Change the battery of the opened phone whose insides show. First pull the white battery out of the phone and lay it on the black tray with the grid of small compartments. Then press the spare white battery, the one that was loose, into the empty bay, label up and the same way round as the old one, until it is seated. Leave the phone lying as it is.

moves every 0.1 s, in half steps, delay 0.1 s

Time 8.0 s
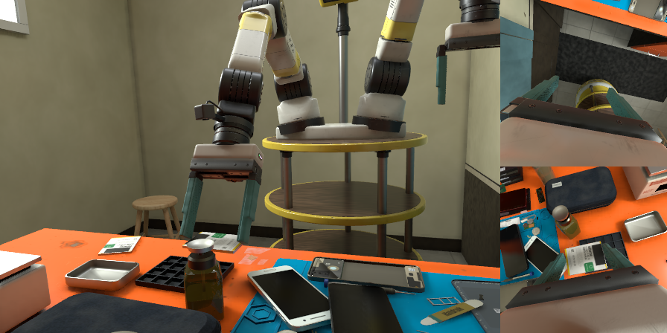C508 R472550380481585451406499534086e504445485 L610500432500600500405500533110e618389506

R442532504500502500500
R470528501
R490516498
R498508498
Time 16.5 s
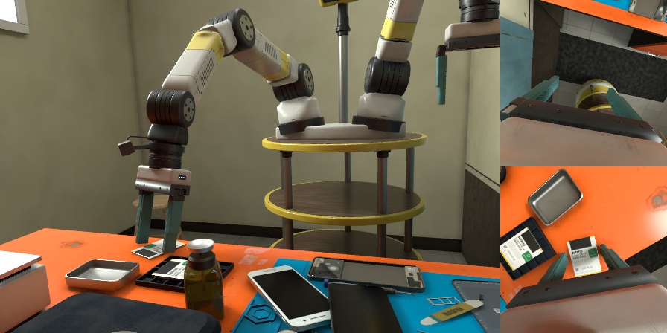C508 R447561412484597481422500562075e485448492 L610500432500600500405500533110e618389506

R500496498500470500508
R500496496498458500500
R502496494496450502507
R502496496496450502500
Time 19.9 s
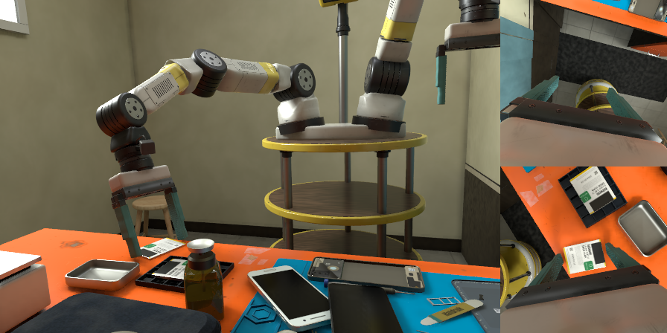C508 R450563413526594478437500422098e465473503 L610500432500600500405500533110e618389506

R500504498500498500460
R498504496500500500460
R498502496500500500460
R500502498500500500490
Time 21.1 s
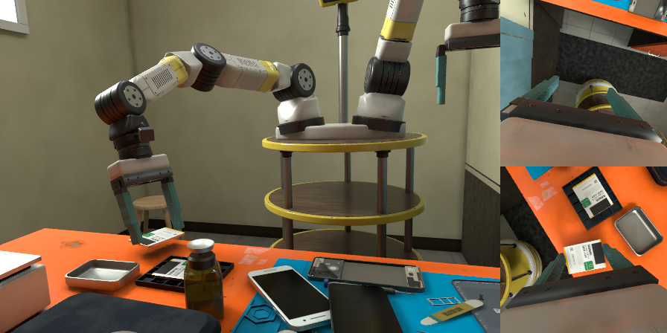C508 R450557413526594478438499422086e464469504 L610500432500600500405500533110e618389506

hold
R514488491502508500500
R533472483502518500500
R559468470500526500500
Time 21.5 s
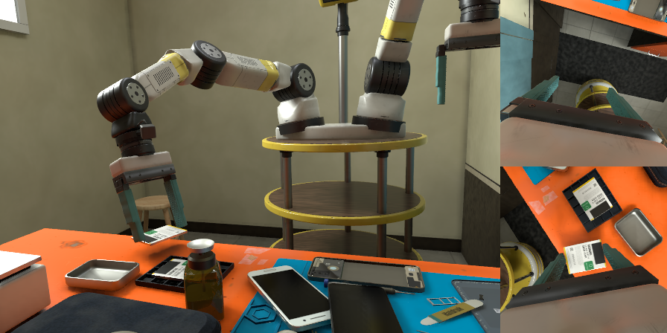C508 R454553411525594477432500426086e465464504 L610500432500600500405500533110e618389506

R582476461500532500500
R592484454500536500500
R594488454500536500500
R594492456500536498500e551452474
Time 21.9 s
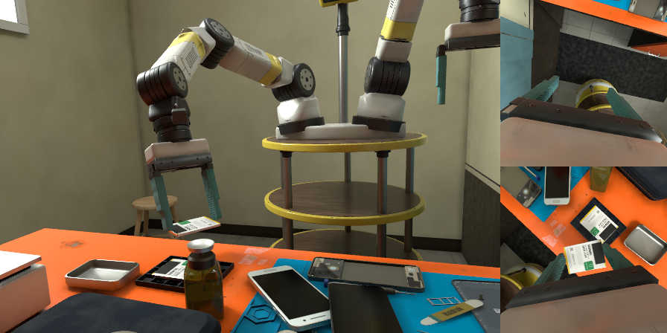C508 R474549402518594471415500447086e473451500 L610500432500600500405500533110e618389506

R596494456500536500500e559458470
R596500456500536500500e571462465
R596500454500536500500
R594502456500536500500
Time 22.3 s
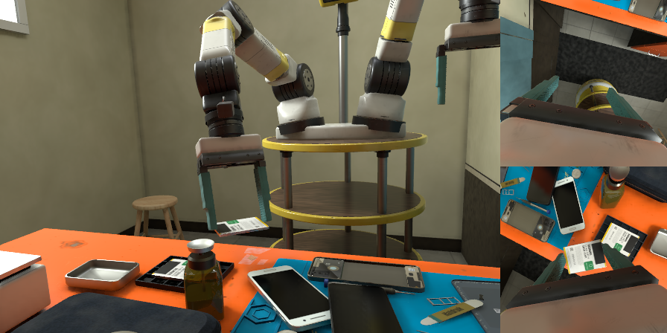C508 R498547392508594467403500476086e489444492 L610500432500600500405500533110e618389506

R594504456500536500500
R594508456500536500500
R594510456500536500500
R594512456500536500500
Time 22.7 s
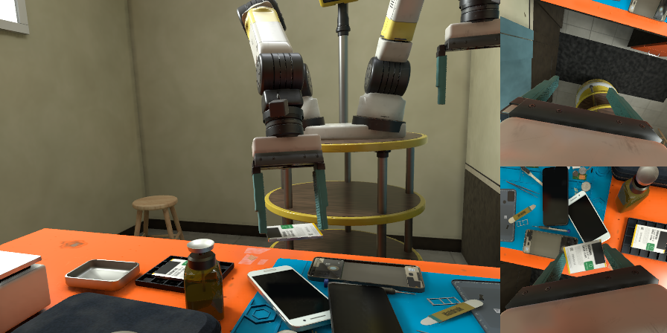C508 R517548384500594466400500500086e511444483 L610500432500600500405500533110e618389506

R592516456500536500500
R586522460500534502500
R577526467498530502500
R551528476498522500500
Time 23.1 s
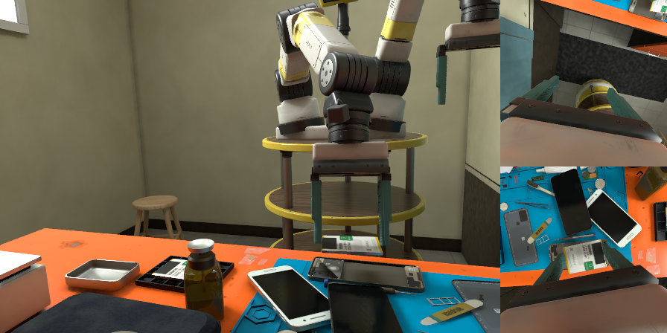C508 R537552376491594467403500526086e533454477 L610500432500600500405500533110e618389506

R523526487500514500500
R508518494
hold
hold
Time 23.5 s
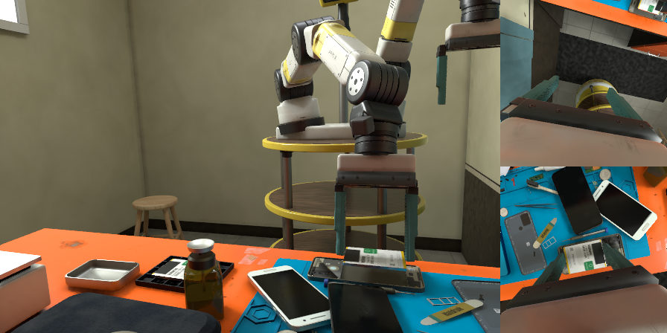C508 R540555374489594468405500532086e537459476 L610500432500600500405500532110e618389506

hold
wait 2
R496504498500502500500
hold
hold
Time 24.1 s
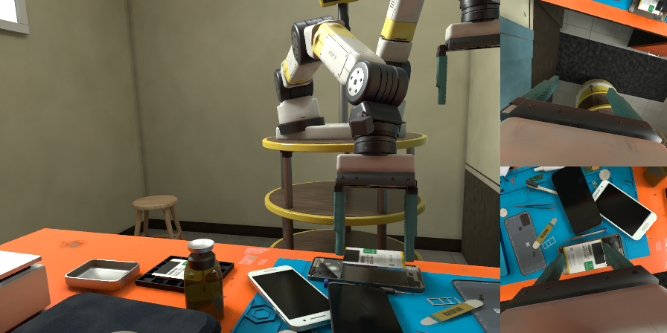C508 R540556374489594468405500533086e537459476 L610500432500600500405500533110e618389506

hold
R500512496
R500522496500498500500
R500522496
R498518496
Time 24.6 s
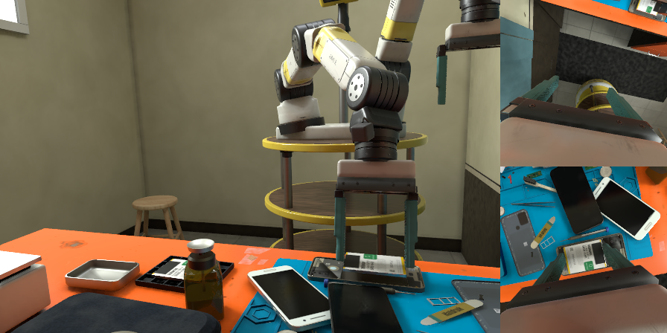C508 R540559374489594468405500532086e537462475 L610500432500600500405500533110e618389506

R498514498
R498512498
R500510498
R500508498500500498510
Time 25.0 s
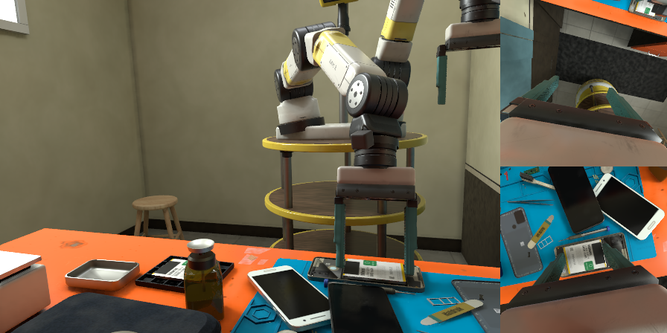C508 R540561374489594468405500532086e537463475 L610500432500600500405500533110e618389506

R498506496500500498508
R498504496
hold
hold
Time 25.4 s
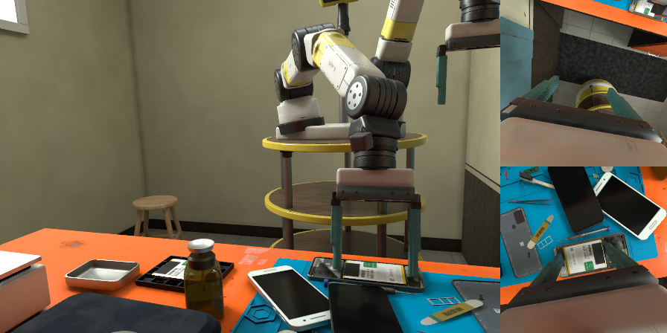C508 R540561374489594468405500532096e537464475 L610500432500600500405500533110e618389506

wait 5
R500504498
hold
hold
R500498498
R500492498500500500460
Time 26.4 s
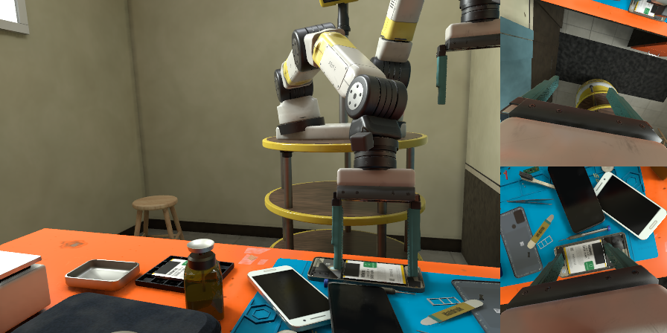C508 R540561374489594468405500532094e537463475 L610500432500600500405500533110e618389506

R500494498500500500460
R498500498500500500460
hold
R498504496500500500475
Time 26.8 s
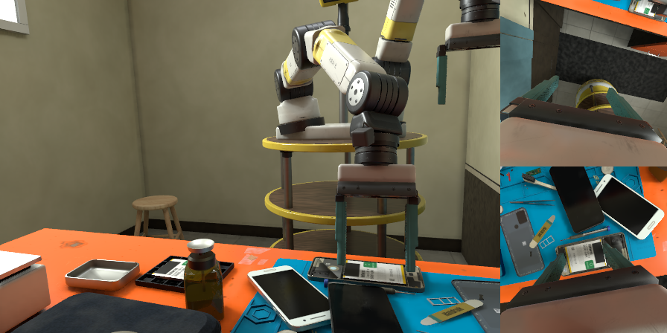C508 R540559374489594467405500532064e537462475 L610500432500600500405500533110e618389506

hold
hold
R498508496
R496512494
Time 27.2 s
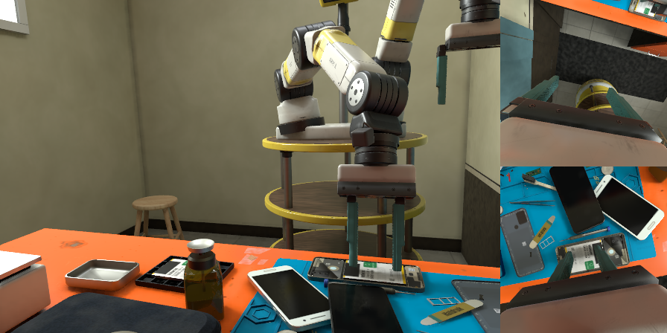C508 R540559374489594467405500532050e537463475 L610500432500600500405500533110e618389506

R498518494
R498522496
R500528498
R498532498
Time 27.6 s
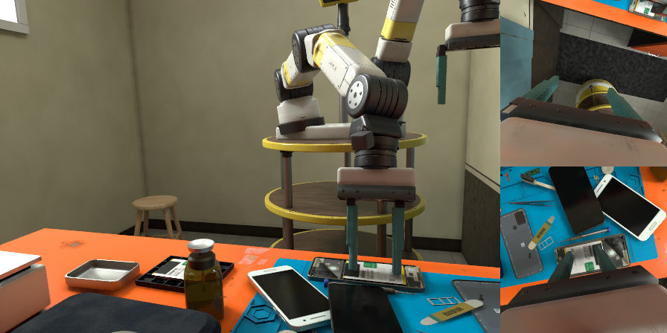C508 R540561373489594467405500532050e537464475 L610500432500600500405500533110e618389506

hold
hold
R500514498
R500496498500500500517
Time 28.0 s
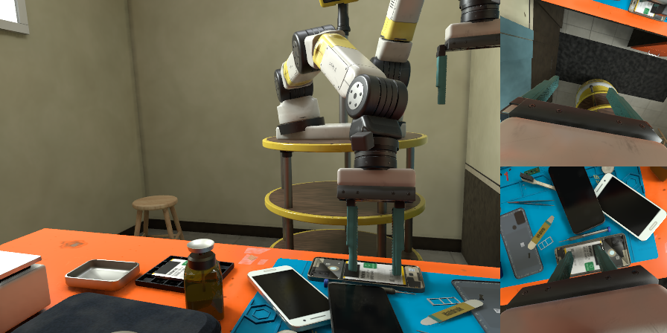C508 R540561373489594467405500532050e537465475 L610500432500600500405500532110e618389506

R502474502
R504452508500500500540
R509434524500500500540
R514422539500500500535
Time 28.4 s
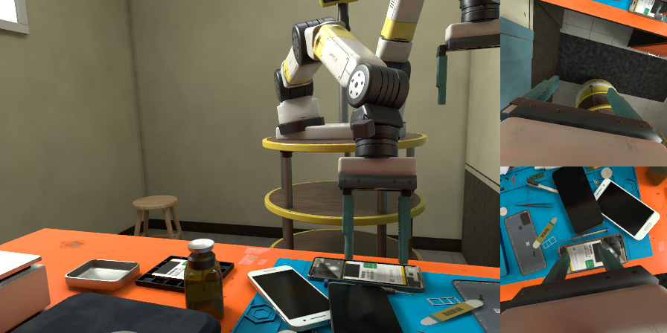C508 R541553375489594468405500532086e538453477 L610500432500600500405500532110e618389506

R518418553e498382542
R520428559
R514452547
R509474528
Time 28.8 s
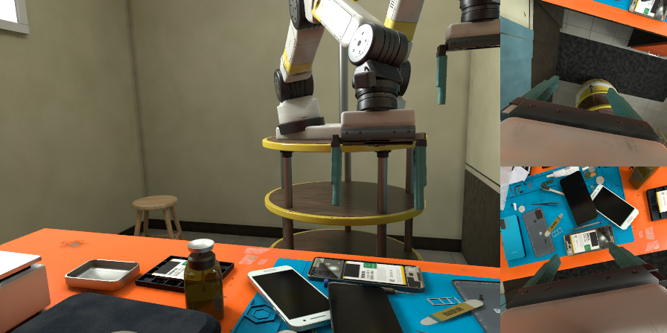C508 R545536387489594467405500532110e538431486 L610500432500600500405500533110e618389506

R502492512
hold
hold
hold
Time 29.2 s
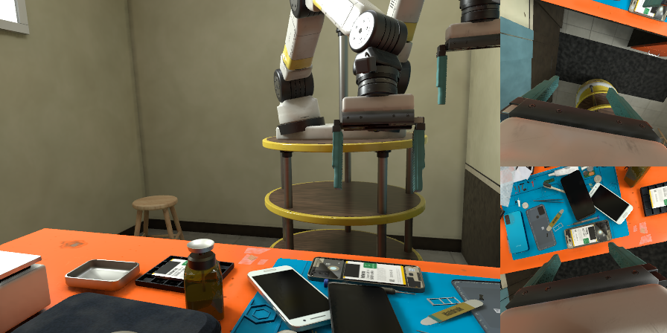C508 R546533390489594467405500532110e538429487 L610500432500600500405500533110e618389506

hold
hold
hold
hold
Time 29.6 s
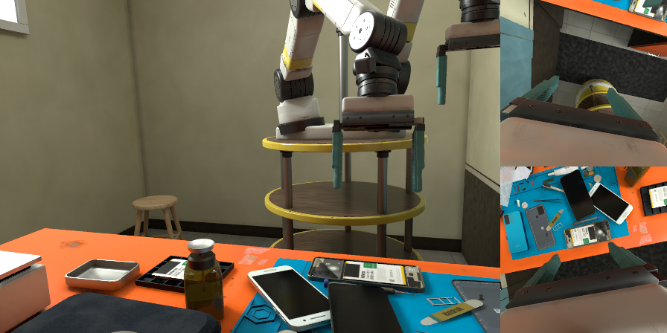C508 R546533390489594467405500532110e538429487 L610500432500600500405500533110e618389506

hold
hold
hold
hold
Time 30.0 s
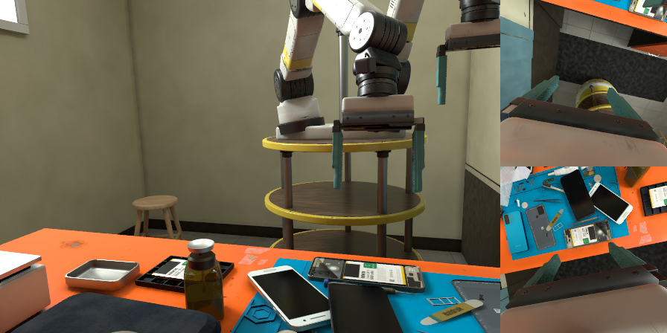C508 R546533390489594467405500532110e538429487 L610500432500600500405500533110e618389506

done
